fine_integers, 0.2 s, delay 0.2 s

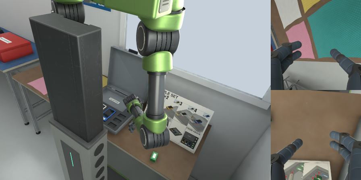R 226 -127 88, 1 2 -100, -14 99 2, 57, tips 0 -37 145, 12 37 146, -12 37 147. L 247 548 185, 29 51 -81, -37 -72 -58, 60, tips 0 39 146, 12 -38 147, -12 -38 147. Base. Camera -472 -476 982, 70 40 -59, 55 -83 9
22599,-12749,8766,-2240,31261,344,5709,0,-3717,14545,1151,3693,14648,-1152,3713,14654,24658,54827,18505,-24569,6090,-2199,6025,0,3936,14552,1152,-3776,14653,-1151,-3824,14657,0,0,0

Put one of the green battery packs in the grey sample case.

20603,-21376,7821,-2794,31320,75,5153,0,-3559,14547,1152,3387,14649,-1152,3401,14655,24653,54829,18506,-24567,6089,-2196,6008,0,3982,14553,1152,-3763,14651,-1152,-3862,14660,-3,-1,0
